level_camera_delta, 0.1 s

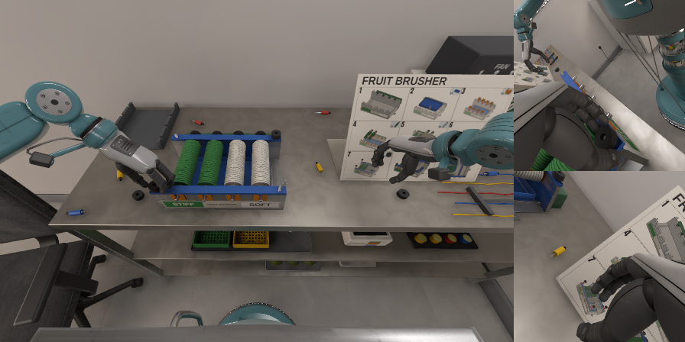R 339 404 321, 0 100 1, -29 0 96, 42, tips 15 18 124, 24 76 125, 6 75 125. L -247 393 268, 0 100 0, -98 0 18, 36, tips 16 -21 125, 24 -72 126, 7 -72 125. Base. Head 0 52. Camera 1357, 0 78 62, 100 0 0

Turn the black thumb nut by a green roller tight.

R500500500500500500499t500500500i500500500m500501500 L500500500500471500501t500500500i500501500 B500500500
